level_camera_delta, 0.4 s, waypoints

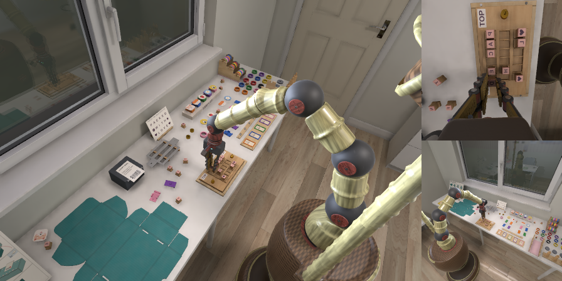R 80 1010 800, 1 100 -1, 85 -1 -53, 17. Base. Camera 1085, 5 72 69, 100 -7 0

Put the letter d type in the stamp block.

R501521500500500500494 B500500500
